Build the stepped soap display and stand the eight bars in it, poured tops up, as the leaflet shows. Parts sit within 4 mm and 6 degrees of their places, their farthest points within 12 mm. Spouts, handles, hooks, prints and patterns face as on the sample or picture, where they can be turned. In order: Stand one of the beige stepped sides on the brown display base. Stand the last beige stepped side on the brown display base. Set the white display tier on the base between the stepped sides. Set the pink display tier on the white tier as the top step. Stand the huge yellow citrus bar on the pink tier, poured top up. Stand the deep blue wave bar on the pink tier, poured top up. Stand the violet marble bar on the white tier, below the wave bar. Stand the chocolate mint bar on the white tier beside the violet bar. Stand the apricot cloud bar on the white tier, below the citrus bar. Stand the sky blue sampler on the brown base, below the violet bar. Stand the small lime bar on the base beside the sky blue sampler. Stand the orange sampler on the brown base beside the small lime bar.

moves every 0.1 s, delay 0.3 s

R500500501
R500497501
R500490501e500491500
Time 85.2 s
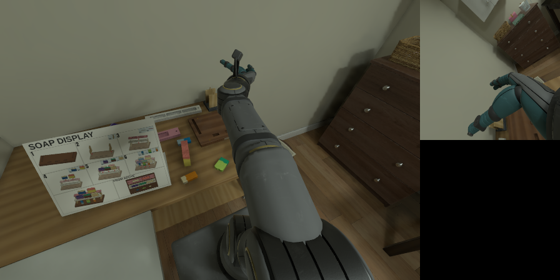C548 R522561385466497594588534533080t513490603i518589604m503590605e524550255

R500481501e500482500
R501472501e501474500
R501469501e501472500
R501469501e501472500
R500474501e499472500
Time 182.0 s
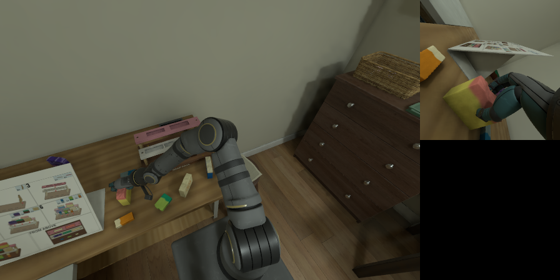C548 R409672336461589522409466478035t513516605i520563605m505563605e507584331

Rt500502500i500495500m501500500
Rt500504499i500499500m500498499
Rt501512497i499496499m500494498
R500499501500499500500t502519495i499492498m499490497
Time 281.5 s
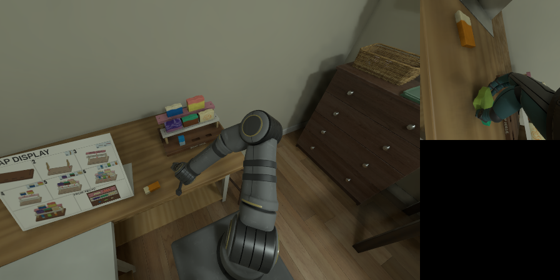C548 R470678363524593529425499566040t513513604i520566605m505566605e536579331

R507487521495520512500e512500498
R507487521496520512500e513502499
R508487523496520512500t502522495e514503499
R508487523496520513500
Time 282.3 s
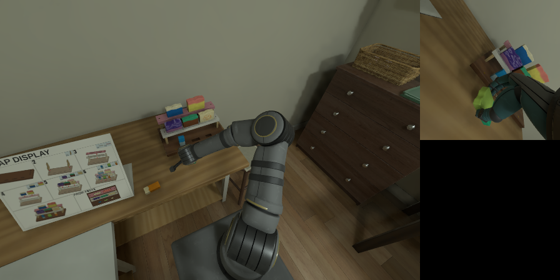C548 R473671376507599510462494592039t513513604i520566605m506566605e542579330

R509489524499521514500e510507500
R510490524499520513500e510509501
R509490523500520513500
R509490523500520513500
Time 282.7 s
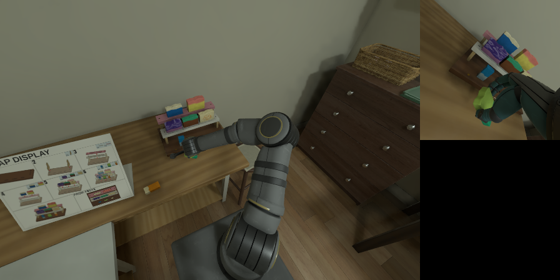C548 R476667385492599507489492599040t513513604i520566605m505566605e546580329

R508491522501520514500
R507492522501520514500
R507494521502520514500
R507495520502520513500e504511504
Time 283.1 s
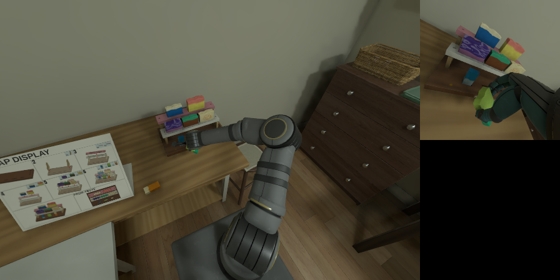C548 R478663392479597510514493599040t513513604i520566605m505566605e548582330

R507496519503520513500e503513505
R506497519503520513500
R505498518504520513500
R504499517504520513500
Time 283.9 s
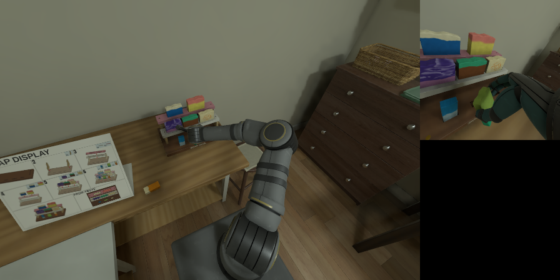C548 R481661405460587529556498583040t513513604i520566605m505566605e549589332

R501506514508520512500
R500506514508520511500
R500507513509520510500
R500508512509519509500
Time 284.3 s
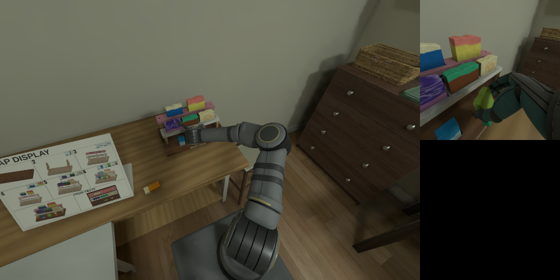C548 R482662412455577546575504566040t513513604i520566605m505566605e547596335

R499508509509518507500
R499508507507515506500
R499508504506510503500
R500507502504506502500
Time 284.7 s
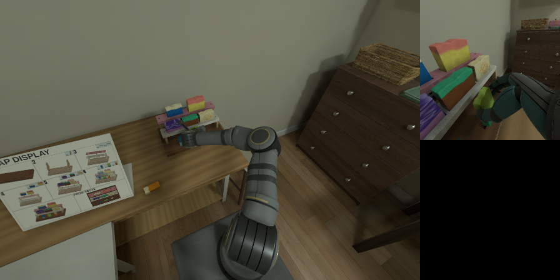C548 R482664416459568561586507551040t513513604i520566605m505566605e543600338

hold
hold
hold
hold
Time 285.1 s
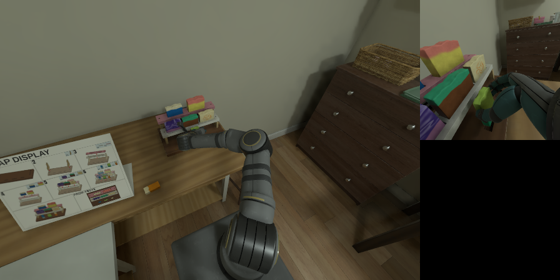C548 R482667418464561570591507540040t513513604i519566605m505566605e538605340

R500499500499500500500
hold
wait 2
R501502500501499501500
R501505499501498502500
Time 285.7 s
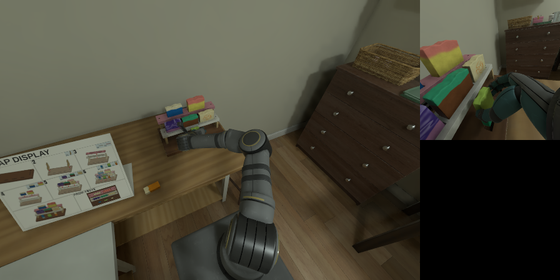C548 R482666418464562570591508540040t513513604i519566605m505566605e538605340

R501507499
R501507500
R501506500
R500506500
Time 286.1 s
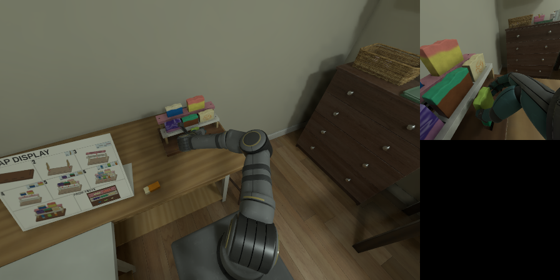C548 R482668417462561570591509542040t513513604i519566605m505566605e539605339

R500505500
R500505501
R501503503
R502502504501500500500
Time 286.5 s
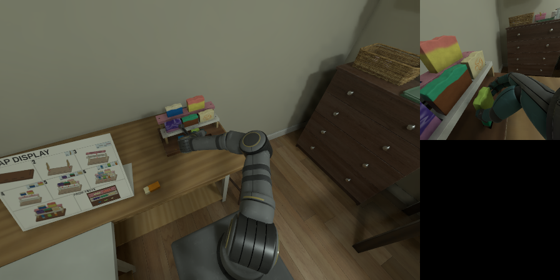C548 R482670417462561570590509542040t513513604i519566605m505566605e538607340

R502502501506500499500e501506500
R501503496511499499500
R499505491514499499500
R499506490514499499500
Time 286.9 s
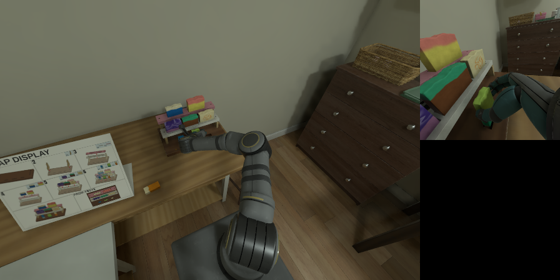C548 R482671418462560571591508542040t513513604i519566605m505566605e538608340

R498505492
R499503496505500500500
hold
hold
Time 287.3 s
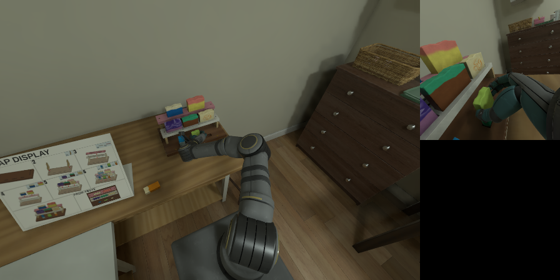C548 R482672416462549578590501543040t513513604i519566605m505566605e538610340

hold
R500501500
R501502500
R501503500
Rt501512499i500494500m500495499
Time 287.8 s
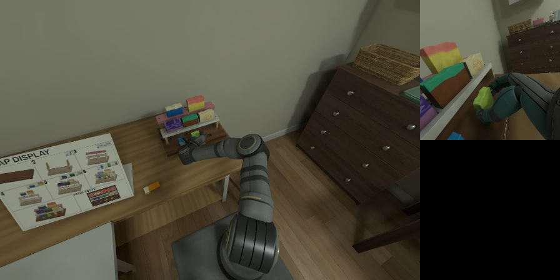C548 R482673415462548579590500543040t513513604i519566605m505566605e537611340

R500501501t500504500i500498500m500498500
Rt500499500i500501500m500501500
R500500500t500499500m500501500
Rt500499500i500502500m500502500
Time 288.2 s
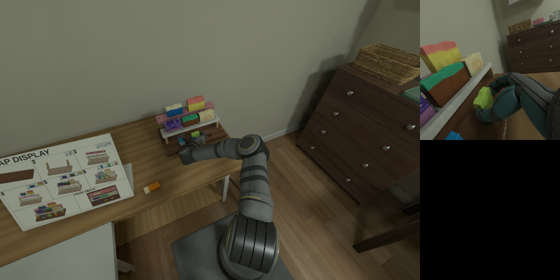C548 R482674415462548579590500543040t513513604i520566605m505566605e537611340

Rt500498500i500502500m500502500
Rt500495500i500505500m500505500
Ri500504500m500504500
Rt500497500
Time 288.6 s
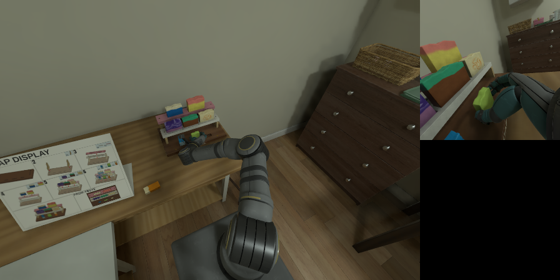C548 R482674416462548579590500543045t513511605i520568605m505568605e537611340

hold
hold
hold
R502489495
R504479490499499499500t500502500i500498500m500498500
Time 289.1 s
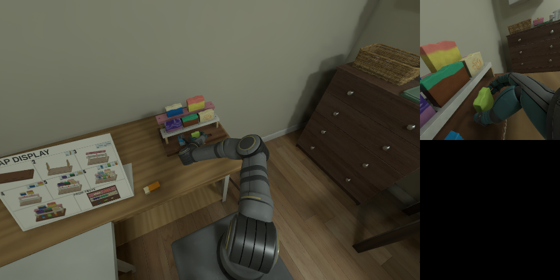C548 R482674416462548579590500543053t513506605i520572605m505572605e537611340

R503475485497496497500t500506500
R500479482494492495500t500502500
R492486477491488492500t500506500i500497500m500497500e513478494
R486491473489485489500t500499500i501500500m501500500e510478494
R481495469489484486500i500501500m500501500e504479495
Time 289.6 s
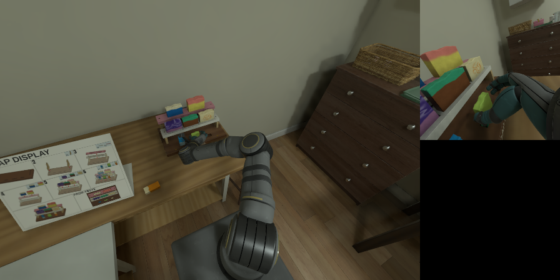C548 R483668412461550578589499545048t513509605i520570605m505570605e541605339

R479496468489484485500e498478496
R477497467490484484500e493480497
R476497467490484484500e490482498
R476498467490484483500e488483498
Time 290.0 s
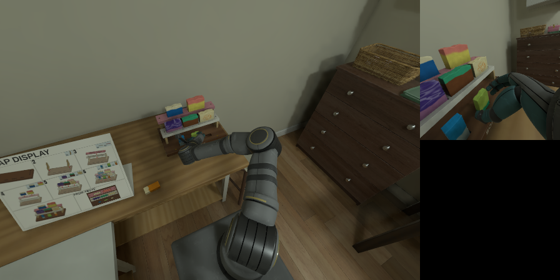C548 R479665404457561566581496558047t513510605i520570605m506570605e543599338

R476499468490484483500e486484498
R476500470491484482500e484486499
R475500471491484482500e482488499
R475501471492484483500e481491500
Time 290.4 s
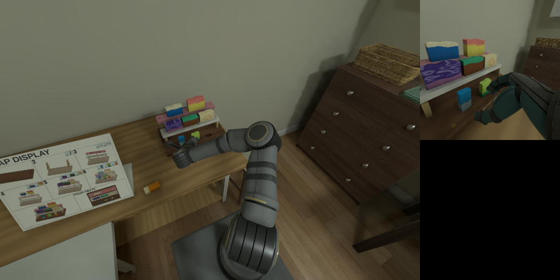C548 R470665391460578548566488574049t513509605i520570605m505570605e539592337

R475501471492484483500
R475502472492484483500
R475502473492484482500
R475503473493483482500
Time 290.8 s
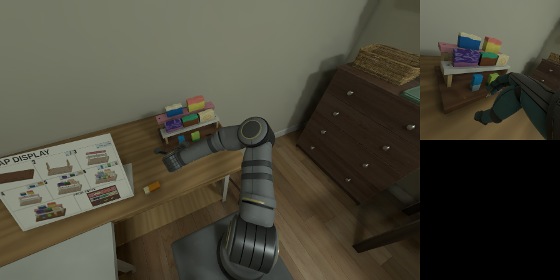C548 R462666380469589533548484586049t513509605i520570605m505570605e533588336

R475503473493483482500e475499499
R475504473494483483500e475502499
R475504473494483483500e474503499
R476504474494483483500e473503498
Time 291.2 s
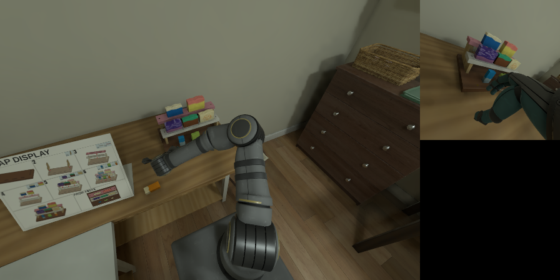C548 R455667370484596521527484595049t513509605i520570605m505570605e524587336

R476504474495483482500e472503497
R477505475496483483500
R477505475496483483500
R478505475497482483500
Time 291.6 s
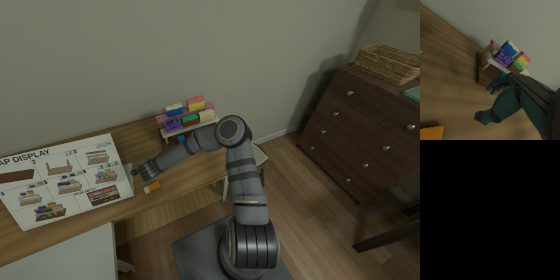C548 R448668362498599514507486599049t513509605i520570605m505570605e518587336

R478505475497482483500
R478505476499481484500
R479505477500481484500
R481505478501481485500
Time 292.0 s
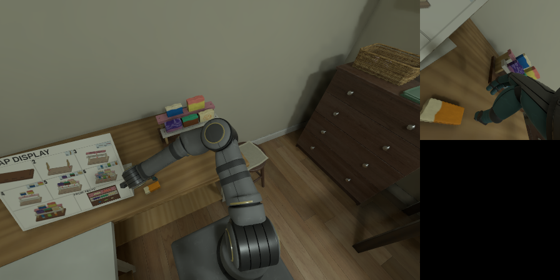C548 R441670353516598511485492599049t513509605i520570605m505570605e508588334

R483505480502482486500
R487505484502485489500
R491506489502488491500e487507495
R496509495502492495500
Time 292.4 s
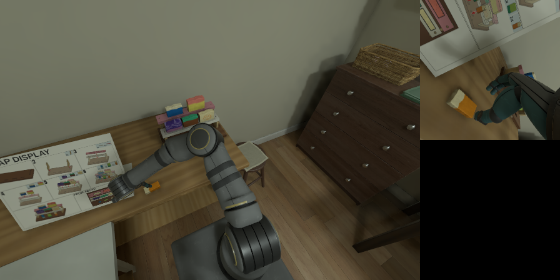C548 R434672345532593516463497593049t513509605i520570605m505570605e499590330

R500512499
R502510501
R502505501500500500500
hold
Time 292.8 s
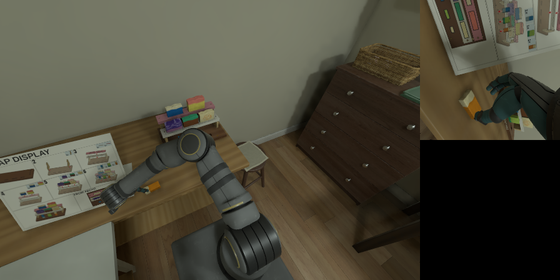C548 R430674341540588524448500585049t513509605i520570605m505570605e493593328

hold
R502506501
R504512502499500500500t500502500i500498500m500497500
R505518503t500505500i500495500m500495500
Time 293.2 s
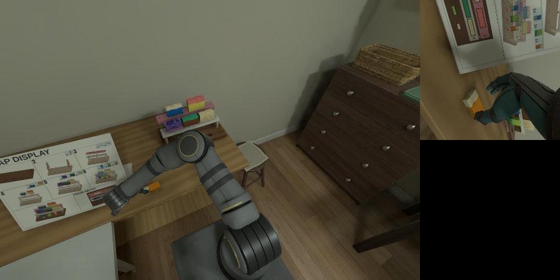C548 R431676341540588525448500585049t513509605i520570605m505570605e493593328

R505519504
R504517503t500501500i500499500m500499500
R503513502t500506499i500497499m500497499
R502508501t500501500i500498500m500498500
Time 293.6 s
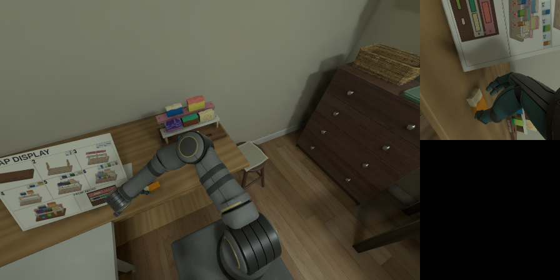C548 R432681342540588524448500585041t513512605i520566605m505566605e492595329

Rt500506500i500496500m500497500
Rt500499500i501500500m500500501
Rt500501500i501498500m500498500
Rt500504500i500495500m500495500
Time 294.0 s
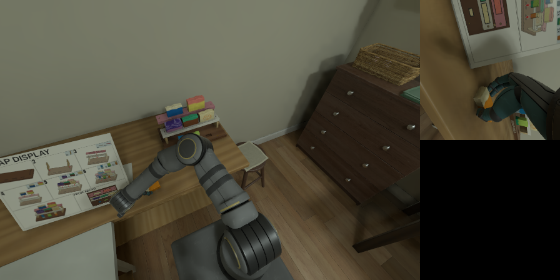C548 R432684342540588524448500585036t513516604i519564605m505564605e492597329

Ri500496500
Rt500504500i500495500m500495500
Rt500499500i500495500m501500500
hold
Rt500501500i500499500m500499500
